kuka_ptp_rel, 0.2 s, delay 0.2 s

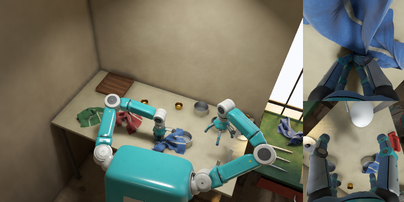R joints 148 88 -104 113 -51 99 142, 374 -306 210, 0 0 -100, 0 100 0, 126, tips 0 -73 123, 72 0 123, 0 72 123, -72 0 123. L joints 112 39 -81 110 -76 81 -42, 394 39 14, 0 0 -100, -71 -71 1, 0, tips 0 5 123, 4 0 124, 0 -6 124, -4 0 121. Torso joints 204. Base. Camera -679 -217 1460, 68 20 -71, 28 -96 0

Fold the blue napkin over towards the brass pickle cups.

R: PTP_REL {A1 0.02, A2 0.05, A3 0.00, A4 0.06, A5 0.00, A6 0.00, A7 0.02}
L: PTP_REL {A1 0.76, A2 0.57, A3 0.83, A4 -0.22, A5 1.17, A6 0.93, A7 -0.46}
